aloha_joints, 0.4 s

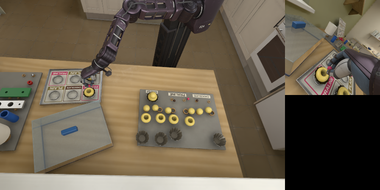R joints 72 111 -96 67 -123 47 -96, 151 -792 110, 10 -19 -98, -22 -96 16, 7, tips 13 30 105, 20 50 105, 5 49 105, -8 36 49, -18 34 45. Torso joints 649. Base. Camera 628 -788 770, -39 29 -87, 48 87 7
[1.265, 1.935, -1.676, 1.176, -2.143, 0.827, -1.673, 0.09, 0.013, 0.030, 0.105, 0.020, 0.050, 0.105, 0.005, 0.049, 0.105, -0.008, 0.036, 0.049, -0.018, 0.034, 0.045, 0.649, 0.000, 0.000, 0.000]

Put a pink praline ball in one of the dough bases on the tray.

[1.266, 1.873, -1.787, 1.053, -2.099, 0.728, -1.645, 0.00, 0.014, 0.038, 0.102, 0.019, 0.046, 0.105, 0.005, 0.047, 0.104, -0.008, 0.036, 0.049, -0.018, 0.035, 0.045, 0.649, 0.000, 0.000, 0.000]
